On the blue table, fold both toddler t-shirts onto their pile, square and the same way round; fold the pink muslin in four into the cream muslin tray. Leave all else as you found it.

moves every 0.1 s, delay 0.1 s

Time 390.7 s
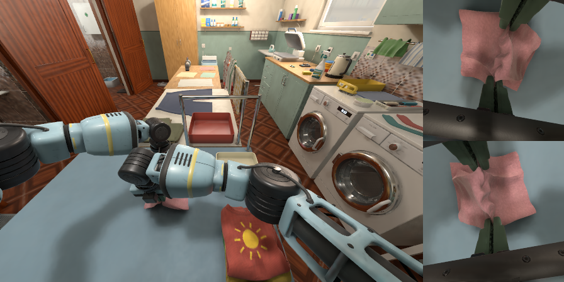C539 R457618318499599516600500504003e533566293 L455618339501599485400500496002e404543294 E500539

R500479500 L500479500
R500481500499498499500 L500481500499499500500
R501483501500497499500 L500483501500497500500
R504484502500494499500 L501484502500494499500e500489499
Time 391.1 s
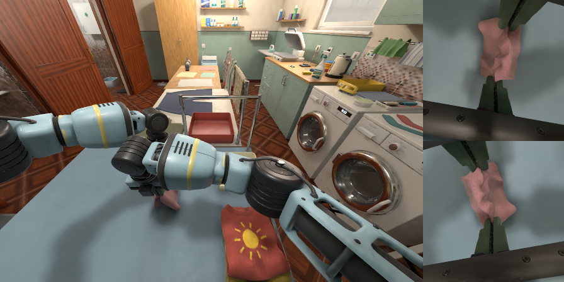C539 R457609318499599516600500506003e532562294 L455609339501599484400500495002e403539293 E500539

R508485504500491499500 L503485503500491499500
R512486507500489498500 L505486505500489498500
R514488508500489498500 L506489506500489498500
R513491508500491499500 L505490506500491499500
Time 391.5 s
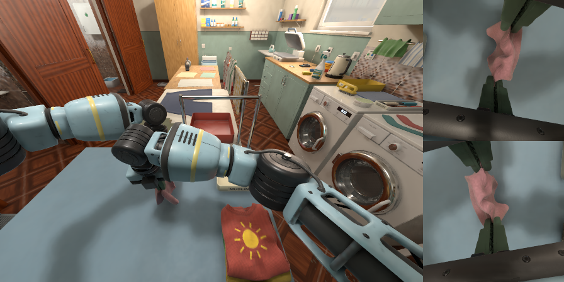C539 R460604319499599516599498517003e535560295 L456604341504599485401502484002e403537293 E500539

R511494505500494499500 L504493504500493499500
R506497503500497499500 L502497502
L500499501
hold
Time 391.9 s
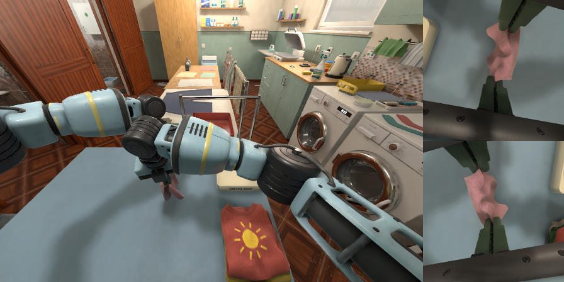C539 R465601322499599516596496526003e539558297 L457601343508599486404504474002e404536293 E500539

hold
hold
hold
hold
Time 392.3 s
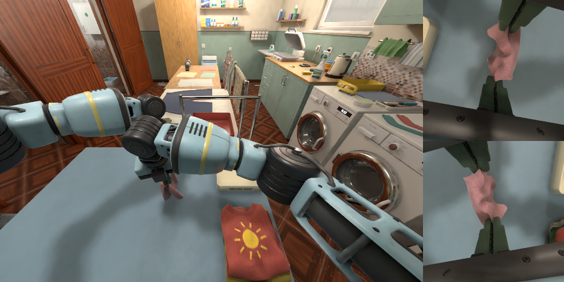C539 R465601322499599516596496526003e539558297 L457601343508599486404504474002e404536293 E500539

hold
R504498501500497499500 L502498501501497500500
R508496503501494499500e508494504 L504496502501494499500
R513493506501491498500 L507493504501491497500
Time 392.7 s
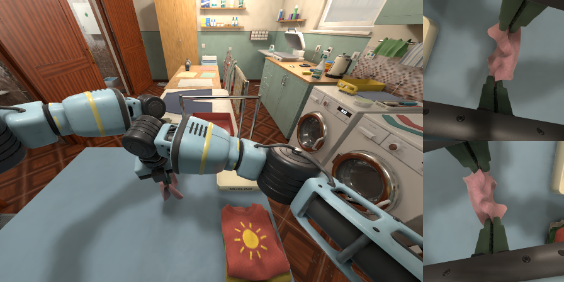C539 R466600322500599516596495529003e541557298 L458600343508599487404504471002e404535293 E500539

R517492508501489497500 L509492505501489496500
R519491509501488497500 L510491506502488496500
R519493510501488496500 L511493506502487497500
R520494511501487496500 L513494506501487497500e504495501
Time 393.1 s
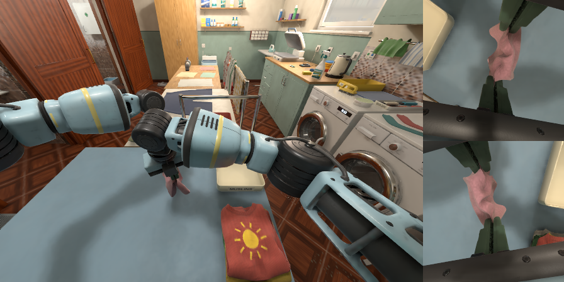C539 R473597325501598518589491544003e547554299 L462597345515598491411510456002e404534293 E500539

R521495511502487496500 L514495506501488496500e504495501
R523496512503488497500 L514496507502488496500
R523497513503487497500 L516497507503487496500
R524498514503487496500 L518498507504487496500
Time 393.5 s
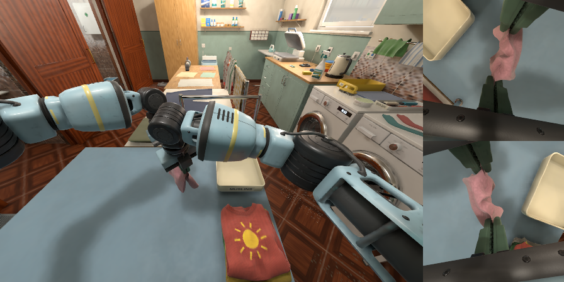C539 R482595330502597522579485559003e556552301 L468595348521598497421515441002e405533293 E500539

R526499515504487496500 L519498508504487496500
R527499516504487496500 L520498509504487496500
R527499517504487496500e527494500 L521498509504486496500
R527499517504487497500e527494499 L522499508505486496500
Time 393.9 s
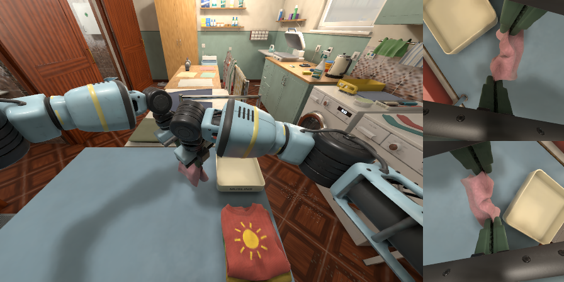C539 R493594337503596528565477572003e566551301 L476594351526596507435523428002e408533294 E500539

R528499517504486497500 L522499509504487496500
R527499517504486496500 L522499509504487496500
R527500517504487496500 L522500509504487497500e515494504
R526500517505488497500 L522500508505488497500e515491503
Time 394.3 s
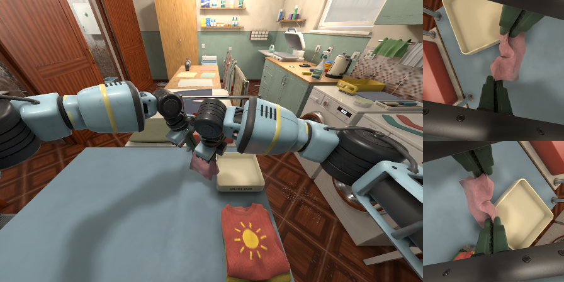C539 R505594344502594534547469582003e577550300 L485594356529594519452531418002e413531296 E500539

R527500517505489498500 L523500508505489498500
R527501517505489499500 L524500508505489498500
R526500518505489499500 L524500509505489498500
R526501517505489499500 L524501509505489498500
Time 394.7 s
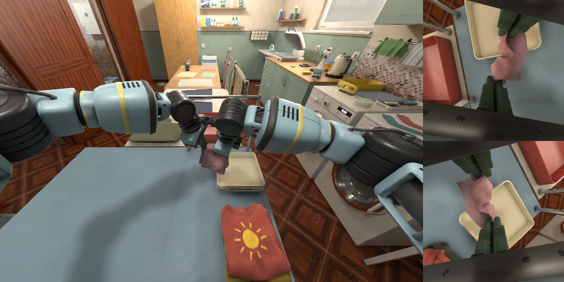C539 R517594352498591542532461586003e589550298 L495593359527591530468538414002e421529298 E500539

R525501517505489499500e524499491 L523501509506489498500
R525501517506490498500e523498491 L522501508506489498500
R523501516506490498500 L522501508505489498500
R520502514505490499500 L520502507505490499500
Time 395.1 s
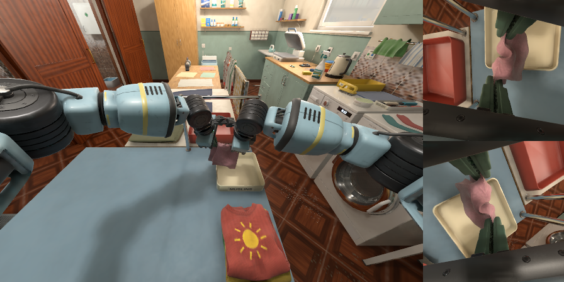C539 R527594359493587548517454587003e599550294 L505594363524588542483546413002e432528299 E500539

R518500513505491499500 L518501507505491499500e524496500
R517502512505493499500 L516502507505493499500
R516503511504494500500 L515503507504494499500
R514506510504495500500 L514506506504495500500
